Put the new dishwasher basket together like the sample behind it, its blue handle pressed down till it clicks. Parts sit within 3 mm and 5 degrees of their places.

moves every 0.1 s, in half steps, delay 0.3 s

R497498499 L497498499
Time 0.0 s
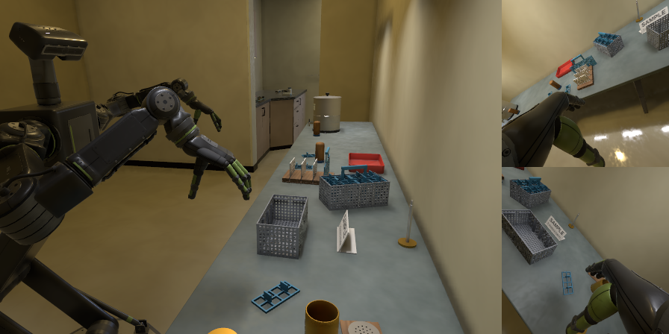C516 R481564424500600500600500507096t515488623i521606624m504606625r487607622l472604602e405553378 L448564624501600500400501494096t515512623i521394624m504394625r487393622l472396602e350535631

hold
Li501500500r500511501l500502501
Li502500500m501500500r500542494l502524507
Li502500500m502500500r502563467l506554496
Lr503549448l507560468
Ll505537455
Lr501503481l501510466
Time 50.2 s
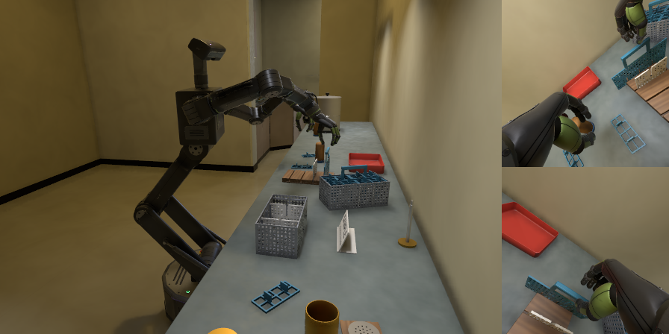C516 R586584626500600500595499468027t515527624i521569625m504570625r487568622l472571609e516513574 L569579691500600500405500531025t515473624i523434625m507433625r490460566l479461560e504568750

R498522497t500503500i500495500m500495500r500495500l500495500
R498512497t500503500i500494500m500495500r500495500l500495500
R496506498t500503500i500494500m500495500r500495500l500495500
Rt500503500i500494500m500495500r500495500l500495500
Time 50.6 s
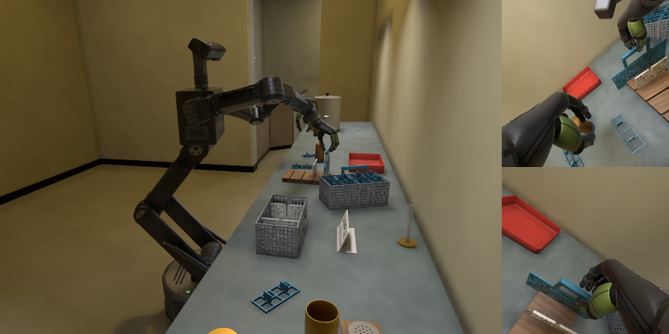C516 R586591626500600500595500468017t515531624i521562626m504564625r487562622l473564609e518519574 L569579691499600500405499531025t515473624i523434625m507433625r490460566l479461560e504568750

Rt500499500i500494500m500495500r500495500l500495500
Ri500500499m500495500r500500499l500495500
R499500498501502502500m500494500l500496500
Rt500506499i500495499m500499499r500499500l500495500
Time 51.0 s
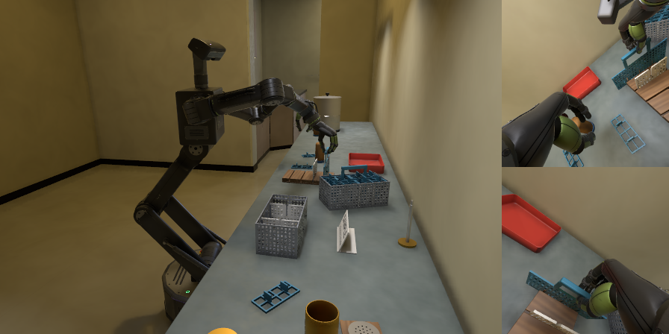C516 R586593626500600500595499468010t515532625i521556626m504557625r487556622l472558609e518521573 L569579691500600500405500531025t515473624i523434625m507433625r490460566l479461560e504568750

R497498499500500500500t501515496i499490498m500498498r500499500
R496496498t502524492i499486496m501496497r501498499
R496492498t503524491i499486494m501494497r501497499
R499476498t502524491i499485494m501493497r500498499l500499500
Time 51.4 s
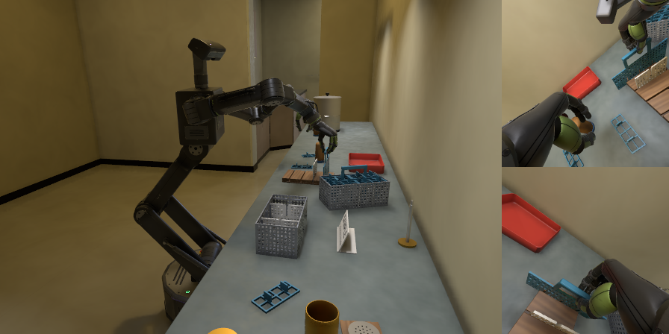C516 R586593626500600500595500467009t515531625i521554626m504555626r487556622l472552609e518521574 L569579691499600500405499531025t515473624i523434625m507433625r490460566l479461560e504568750

R499454498m500493497l501498499
R499440498
R496432498
R493422492e485460495 L498502485
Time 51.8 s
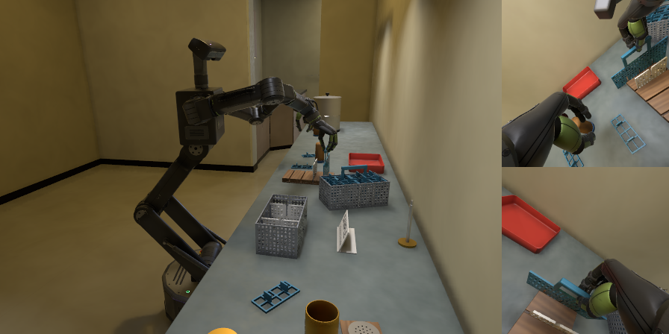C516 R586590626500600500595500468007t515533624i521554626m505555625r488555621l472551609e518520573 L569579691499600500405499531025t515473624i523434625m507433625r490460566l479461560e504568750

R488406484500498500500t502523492i499483493l500501500e480454486 L501512462
R475410466500494500500e470456462 L504522440
R457434439500490500500e458466429 L505528423
R443452420501488497500e449476409 L506530413
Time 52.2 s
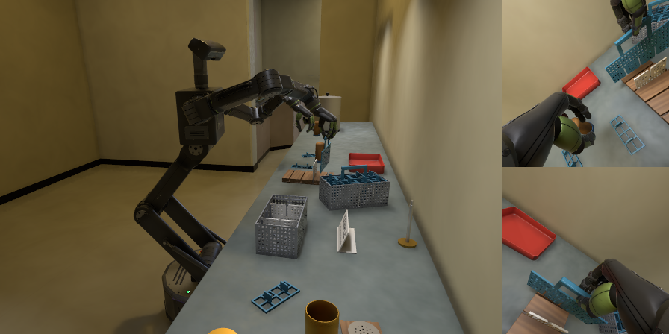C516 R585574625500600500595500468006t516533624i521554626m504554625r487555621l473550609e516513572 L569579689500600500405500531025t515473624i523434625m507433625r490460566l479461560e505569750

R437460414501488497500e440486403 L505530411
R437464414500488500500e436494408 L505532414
R437466414500488500500e429500412 L505532418
R437466417499488498500 L505532418
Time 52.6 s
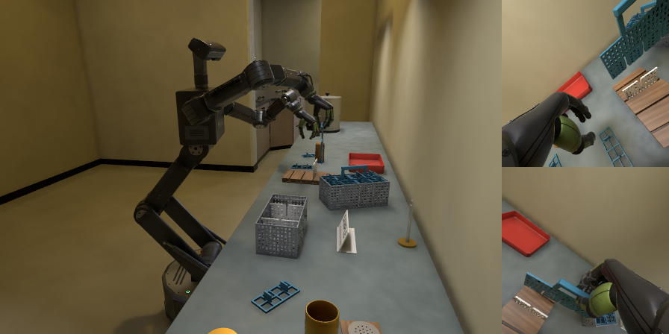C516 R576560611501600500597499475006t516532625i525552626m504554625r487555621l473551609e507505558 L571586672499600500405499531025t515473624i523434625m507433625r490460566l479461560e511572739

R437466417497486499500 L505532418
R438464416498486501500 L507532417
R438464416500488500500 L507532417
R447470429500490500500 L505526430
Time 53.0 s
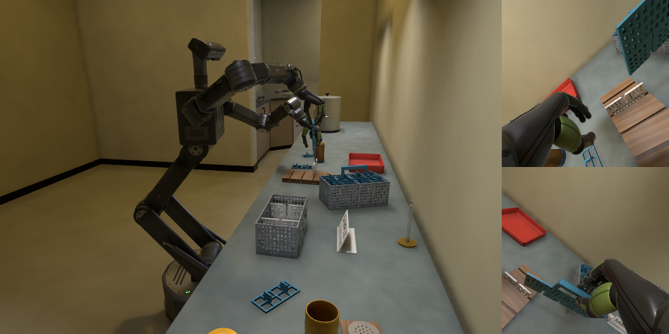C516 R563553593503600500599497484006t516532625i525552626m504554625r487555621l473551609e491505538 L573593653499600500405499531025t515473624i523434625m507433625r490460566l479461560e516576725

R462478451500492500500e448520468 L502518452
R479486476e470508485 L502510476499502498500
R491492493498498501500 L500504493
Ri495484493r501499500 L498500501500500500500
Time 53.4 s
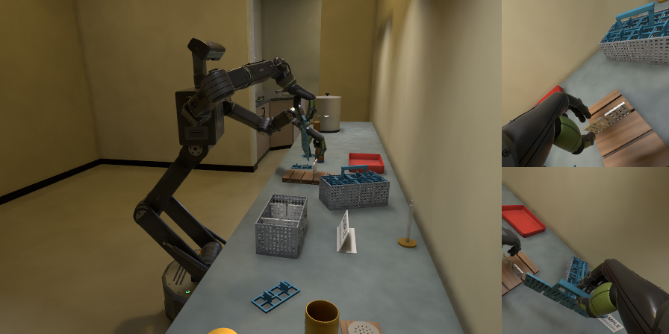C516 R551547575503600500600497493006t516532625i525552626m504554625r487555621l473551609e473512523 L574600636499600500405499531025t515473624i523434625m507433625r490460566l479461560e518578711

hold
hold
hold
Ri494484492m500495497
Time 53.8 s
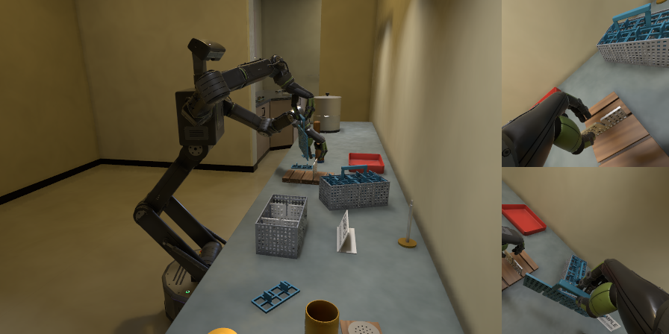C516 R549546573503600500600497494006t516531625i526552626m504554625r488556621l473551609e469513521 L574601634499600500405499532025t515473624i523434625m507433625r490460566l479461560e519578708

R498498504 L499496505
Rt503526490i496485493r500498499
Ri503486495m501495498r500498499
hold
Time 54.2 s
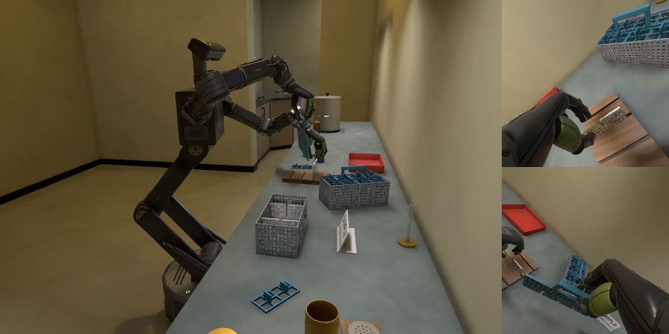C516 R549546573503600500600497494007t515531625i520552626m504554625r488555621l473551609e469513521 L574601634500600500405499532025t515473624i523434625m507433625r490460566l479461560e519578708

Rt504524491i503484493
Ri498481491 L498500501t500496500i500503500m500505500
R498496504 L500506500
L502516499i500503500m500505500
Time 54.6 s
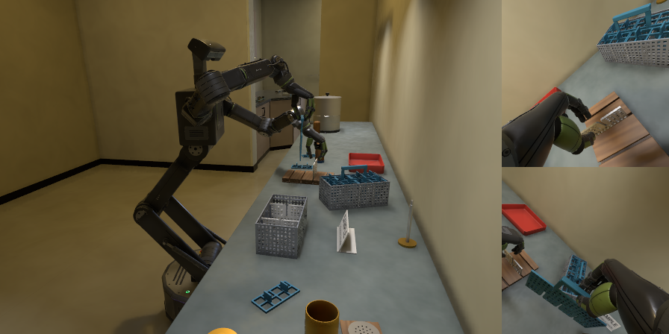C516 R549546573502600500600498494006t516533624i522555627m504554625r488554621l473551609e469513521 L574601634500600500405499532025t515473624i523434625m507433625r490460566l479461560e519578708

L500524500499498498500t500497500i500503500m500505500
L499530503t500497500i500503500m500505500
Rt501523492 L498526504t500497500i500503500m500505500
L498518504t500497500i500503500m500505500
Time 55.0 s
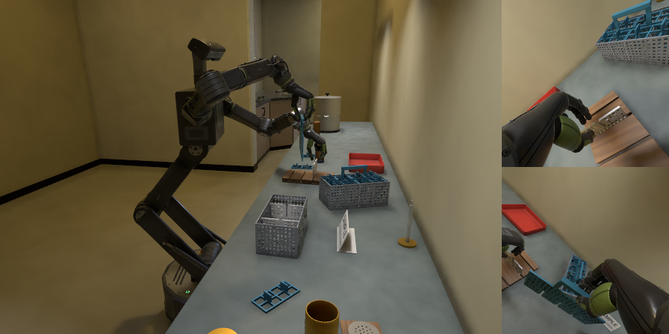C516 R549546573502600500600498494006t516533624i522554626m504554625r488554621l473551609e469513521 L575603634499600500405499532017t515470624i523437625m507438625r490460566l479461560e518579707

L498508501t500497500i500503500m500505500
L498502501t500497500i500503500m500505500
L498500501t500496500i500504500
Lt500501500m500500499
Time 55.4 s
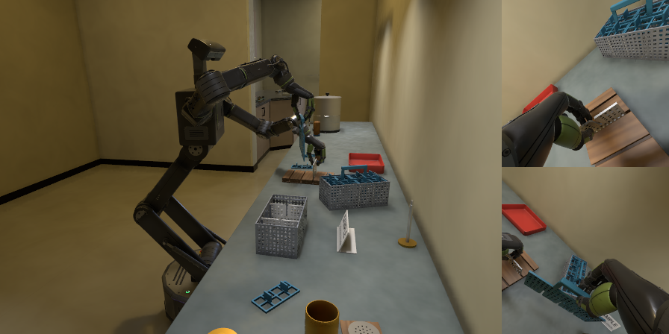C516 R549546573503600500600497494006t515532625i522553626m504554625r488554621l473551609e469512521 L575609634500600500405500531008t515466624i523441625m507445625r490460566l479461560e517582708

Li500504500m500500499
Li500504501
Li500504500
Lt501493498i499502498m499503499r500500499l500500499
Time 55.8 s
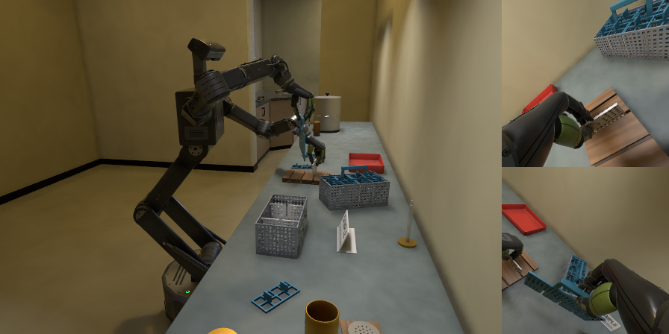C516 R549546573503600500600497494006t515532625i522553626m504554625r488554621l473551609e469512521 L575609634500600500405500531004t515465624i523445625m507447625r490460566l479461560e516582708

Lt501487496i499503497m499506497r500500497l501500498
Lt502483495i499505497m499507497l501500497
L498490501m499507497r500500497
L498482501t501486496r500500497l501500497
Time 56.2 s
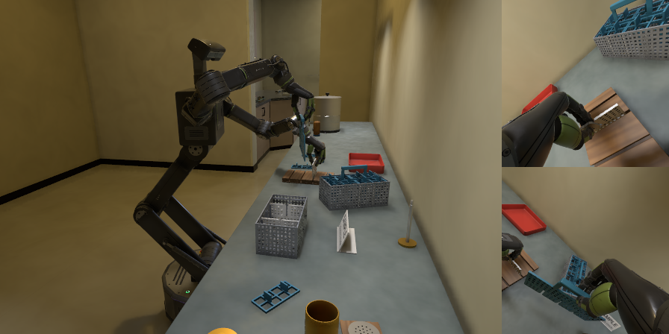C516 R549546573502600500600498494006t515532625i522553626m504554625r488554621l473551609e469512521 L575609634500600500405500531002t515465624i523449625m507448625r490460566l478461560e516582708

Rt503524491i497482492m500496498 L498468501m500509496r500500497
L499452503r500500497l500499498
L499440503r500500497l500500498e517468497
L498434501
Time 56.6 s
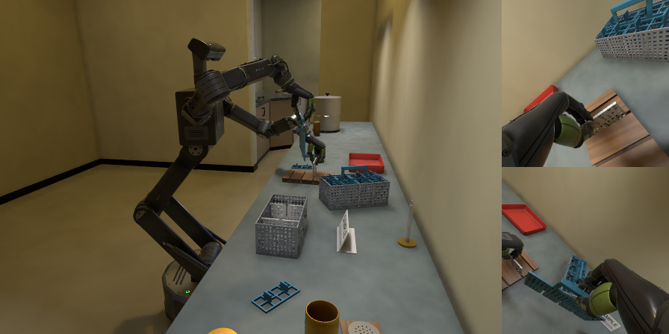C516 R549546573502600500600498494006t515532625i522553626m504554625r488554621l473551609e469512521 L575607634500600500405500531000t515462624i524448625m506448625r490460561l479461556e517582708

R502498511502494499500 L497426502500506500500r500499498l500499498
R505498525506482499500 L493414504498514501500
R506494526507480500500 L490416506497524499500
R502494515504488500500 L486440508497532499500m498508495r499499499l500499499
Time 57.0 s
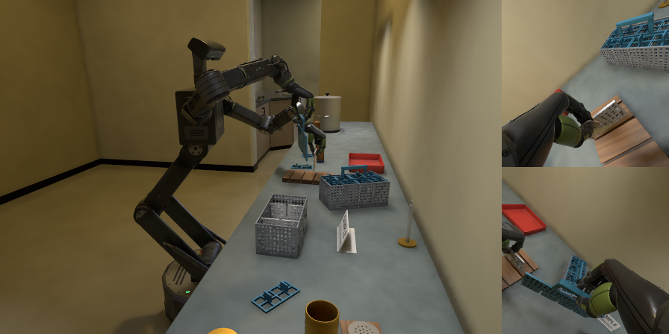C516 R549546573503600500600497495006t516532625i525552626m504554625r488555621l473551609e469512521 L575594634500600500405500532000t516462624i524448625m508449625r491460558l479461553e520576707

L486460511497536499500
R497498502500500500500 L484466512497538499500
L483468510496538498500r500499499l500499499
L485468509496538498500
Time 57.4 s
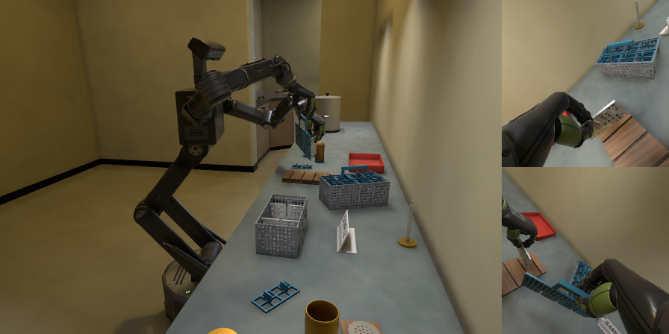C516 R551546577502600504600497506006t516532625i525552626m504554625r488555621l473551609e471513521 L573580635501600499413501550000t516462624i524448625m507449625r490459557l479459552e523569709

Rr500496498 L485466509496538498500
L486466511496536498500
L484468512496536498500
L483468510497538499500
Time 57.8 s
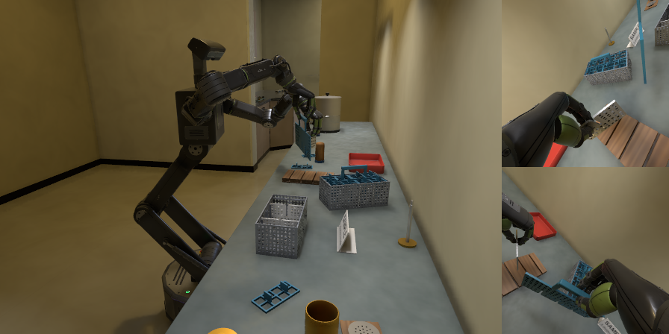C516 R551546577502600504600498506006t516532625i525552626m504554625r488555621l473551609e470513521 L570573637502600497431503573000t516462624i524448625m507449625r490458556l478458551e523567713

L486470508497534499500
L490478506497524499500
L492488507499512498500
L496494505499504498500
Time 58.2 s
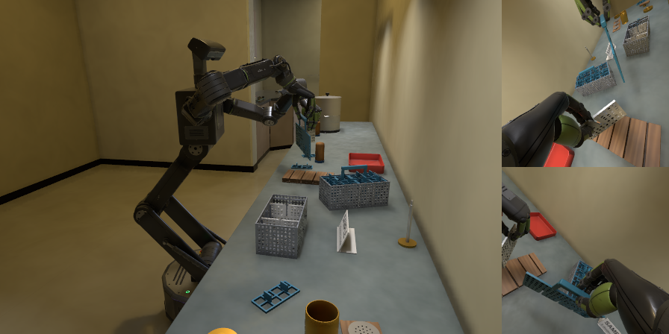C516 R551546577502600504600498505006t516531625i525552626m504554625r488555621l473551609e470513521 L566566638502600495454506589000t516462624i524448625m507449625r490458556l478458551e524564716

hold
hold
hold
hold
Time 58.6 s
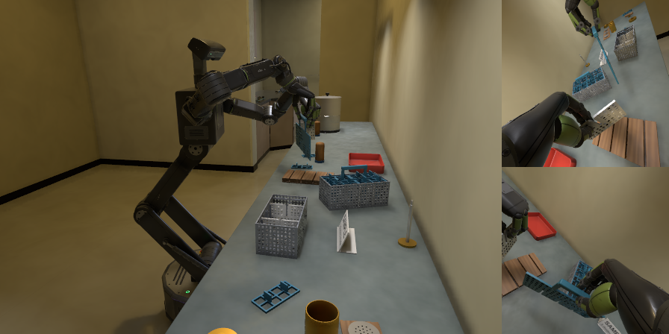C516 R551546577502600504600498505006t516531625i525552626m504554625r488555621l473551609e470513521 L566564639503600494462507592000t516462624i524448625m507449625r490458556l478458551e524563716

hold
L498500504t500486495i498505498m498509495r500499500
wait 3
B500498500
B499494499
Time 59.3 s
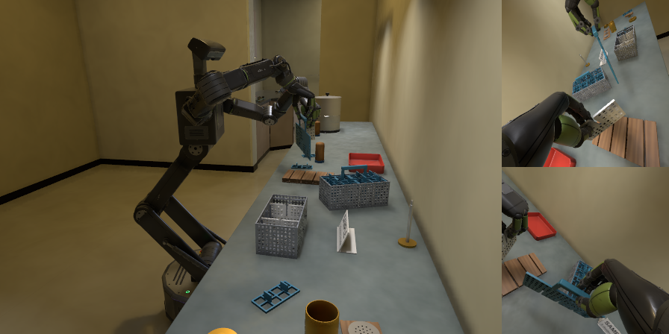C516 R551546577502600504600498505006t516531625i525552626m504554625r488555621l473551609e470513521 L566565639503600494462507592000t515462624i523447625m505449625r490457556l478458551e524563716

B498487497
Rt503525491m500497499 B498480495
B497474493
B496468492
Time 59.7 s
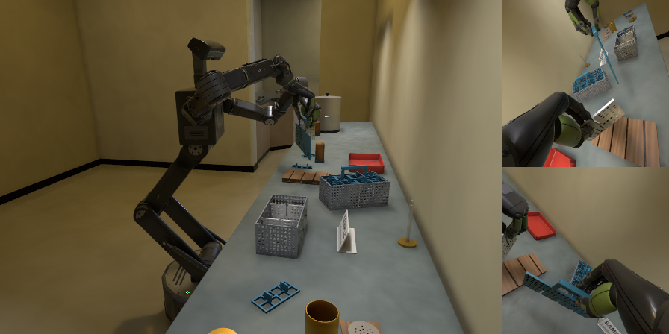C516 R550546577502600504600498505006t516531625i525552626m504554625r488555621l473551609e470513520 L566565638503600493462507592000t515462624i523447625m505449625r490457556l478458551e524563715

B496462491
B495457490
B494452488
B494448487
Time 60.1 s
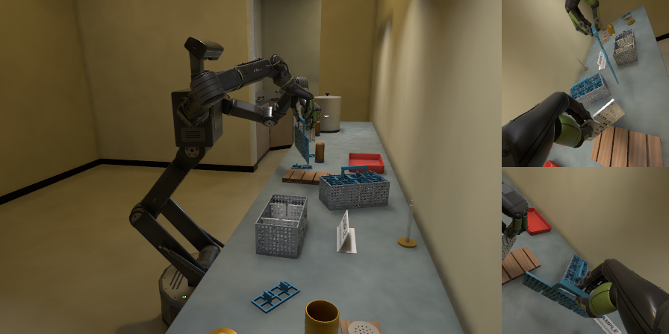C516 R547546563502600504600498503007t516531625i525552626m504554625r488555621l473551609e465513508 L563565625503600493464507593000t515462624i523447625m505449625r490457556l478458551e523563703

Lt499486495 B493445486
B493442486
B493440486
B492438485
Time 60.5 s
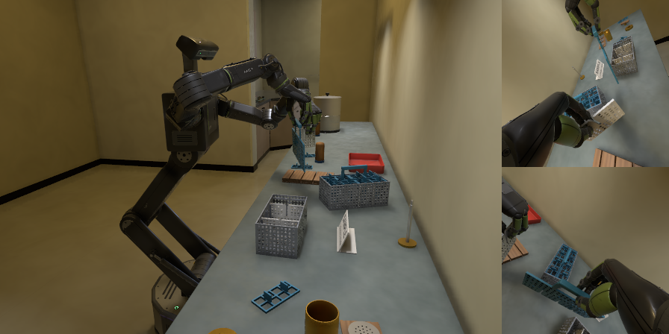C516 R540546539502600504600498500007t516531625i525552626m504554625r488555621l473551609e457513487 L559565600502600493467507594000t515462624i523447625m505449625r490457556l478458551e521563679

B492437484
B492439485
B493440485
B493441486
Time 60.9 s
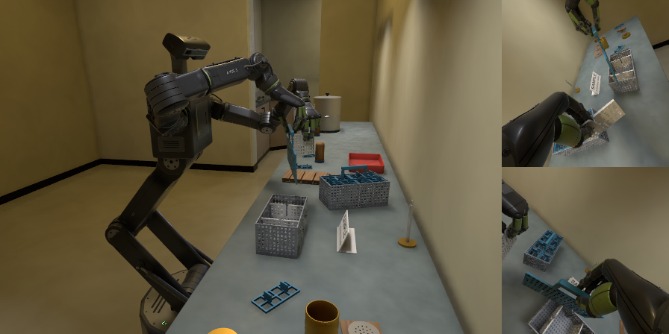C516 R532546512502600504600498496007t516531625i525552626m504554625r488555621l473551609e445513460 L552565573502600493470507595000t514462624i523447625m505449625r490457556l478458551e517563649

B493443486
B493447487
B494451488
B495455489
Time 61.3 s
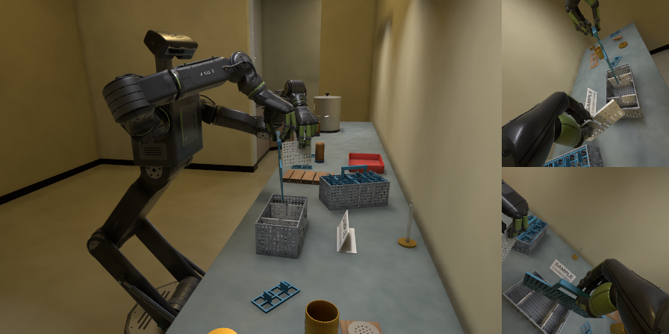C516 R518546477503600504600498491007t516531625i525552626m504554625r488555621l473551609e431513434 L542565537502600493475507597000t514462624i523447625m505449625r490457556l478458551e512563619

B495460490
L499498503 B496466492
B497472493
B497478494
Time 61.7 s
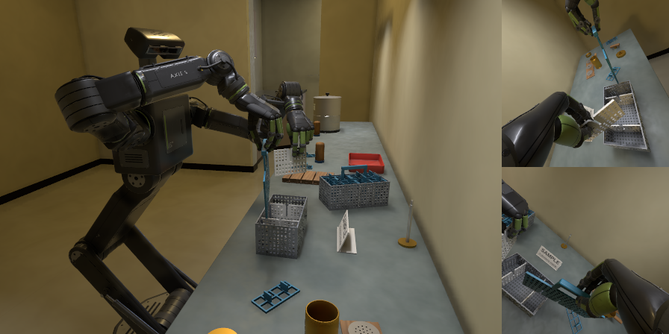C516 R508546452503600504599498487007t516531625i525552626m504554625r488555621l473551609e419513412 L534565511502600493479507598000t514462624i523447625m505449625r490457556l478458551e507563594

B498484496
R499496505 B499491498
hold
hold
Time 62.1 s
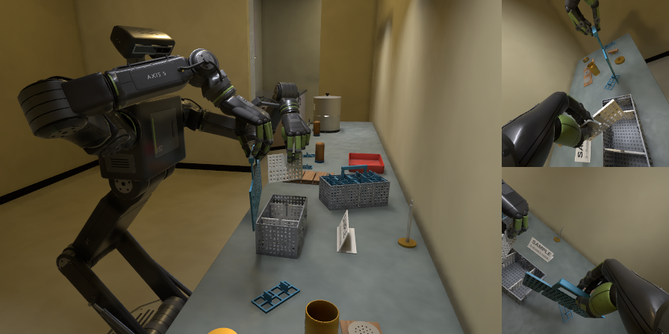C516 R501546438503600504599498485007t516531625i525552626m504554625r488555621l473551609e411513400 L528565496501600493481507598000t514462624i523447625m505449625r490457556l478458551e503563580

L499506503499508498500
L495514496501516497500t498486494i499505498m501509494
L494526490504524495500
L497534490504532495500
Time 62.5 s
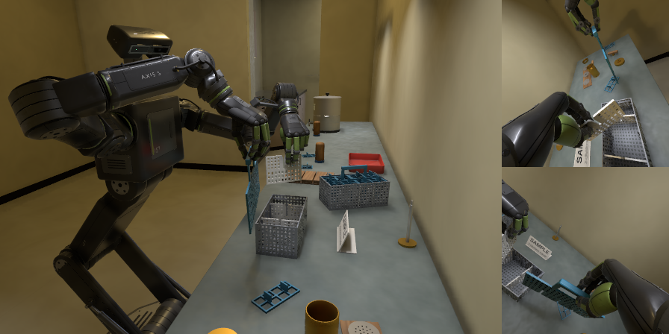C516 R500546436503600504599498485007t516531625i525552626m504554625r488555621l473551609e410513398 L528565493501600493482507598000t514462624i523447625m505449625r490457556l478458551e503563578

L496538493504538495500t498486495m498508496
L497540495503538494500
L497540495503536494500
L496538493504536495500
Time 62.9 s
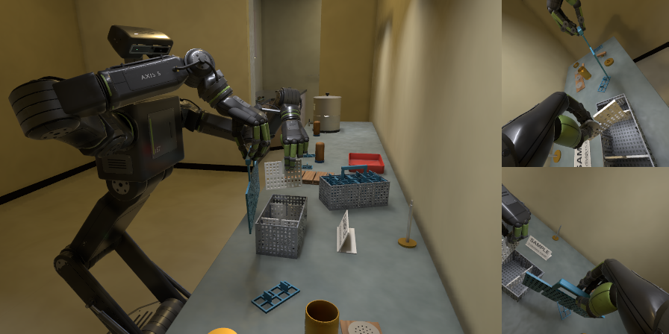C516 R500546436503600504599498484007t516531625i525552626m504554625r488555621l473551609e410513398 L527570492503600495500505600000t514462624i523447625m508449624r490457556l478458551e502565576

L496528493504528495500
L498516497502518496500
L498506501
L498500504500502500500
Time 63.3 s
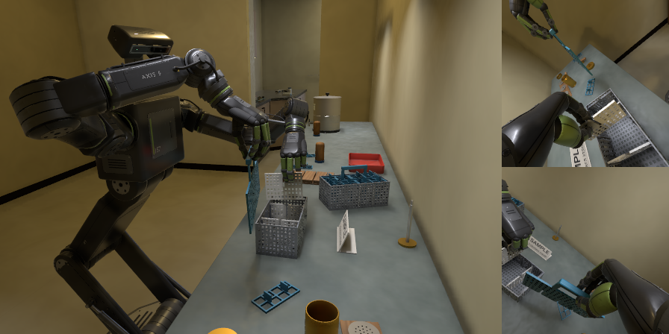C516 R500546436503600504599498485007t516531625i525552626m504554625r488555621l473551609e410513398 L527580490506600497528501596000t514462624i523447625m507449624r490457556l478458551e502566572

Lt499486495m499509495
hold
hold
hold
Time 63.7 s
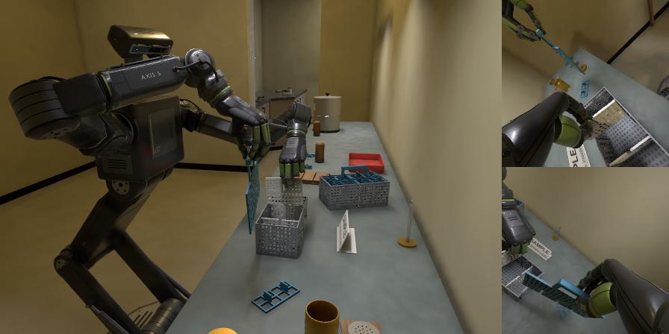C516 R500546436503600504599498484007t516531625i525552626m504554625r488555621l473551609e410513398 L527582489508600498536499593000t514462624i523447625m507448624r490457556l478458551e501566570

L498496501
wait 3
L497500499501496497500
L496504498501492495500
L497508499
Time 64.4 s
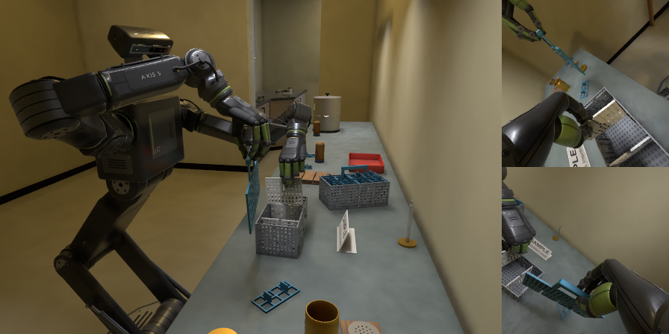C516 R500546436503600504599498485007t516531625i525552626m504554625r488555621l473551609e410513398 L527582489508600498536499593000t514462624i523447625m507449624r490457556l478458551e501566570

L497512502
L498514504
L498514504
L493508504
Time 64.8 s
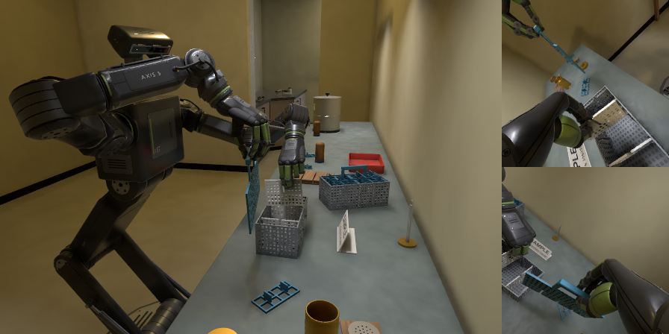C516 R500546436503600504599498485007t516531625i525552626m504554625r488555621l473551609e410513398 L527584488510599499532497595000t514462624i523447625m507449624r490457556l478458551e501567571

L489504504
L495506503501500506500t500486495i499504499m498510495
L504510500503500512500
L506510499503500512500
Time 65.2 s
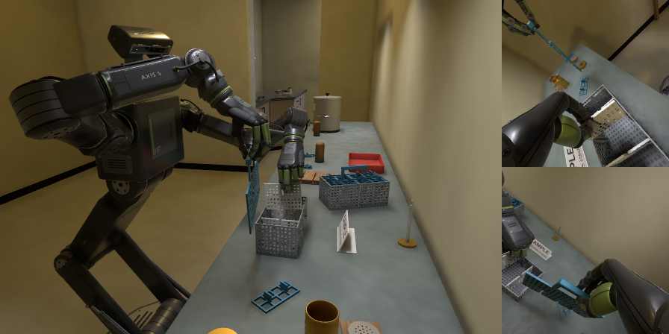C516 R500546436503600504599498485007t516531625i525552626m504554625r488555621l473551609e410513398 L526586489510599499532497595000t514462624i523447625m507449624r490457556l478458551e500569571

L504510500502500508500i499505498m500510494
L502512503
L499514503
L498516504
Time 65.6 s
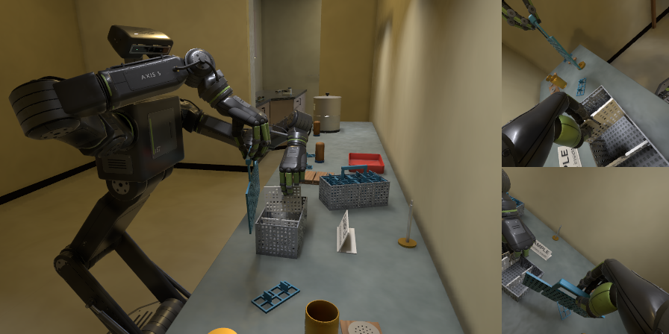C516 R500546436503600504599498485007t516531625i525552626m504554625r488555621l473551609e410513398 L526589488503600501533498595000t514462624i523447625m504449624r490457556l478458551e500569570

L498514504
L499508503
hold
hold
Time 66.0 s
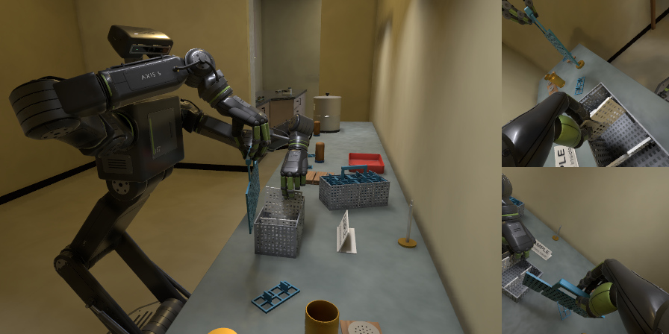C516 R500546436503600504599498485007t516531625i525552626m504554625r488555621l473551609e410513398 L527592488502600502533498595000t514462624i523447625m504449624r490457556l478458551e500570569

L499486503
Rt502525491m500496498r501497499 L499464503
L499448503
L497450502
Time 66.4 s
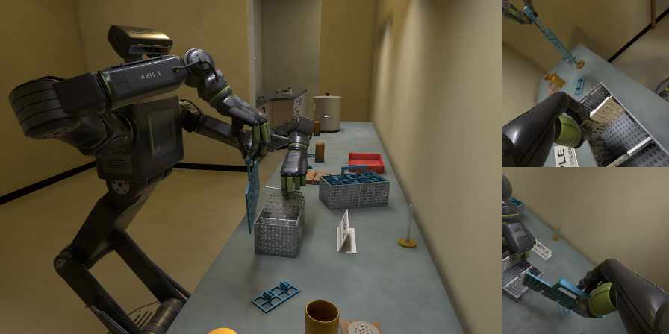C516 R500546436503600504599498485007t516531625i525552626m504554625r488555621l473551609e410513398 L527592488502600502533498595000t514462624i523447625m503450624r490457556l478458551e500570569

L497468502t499486495i499506498
hold
hold
hold
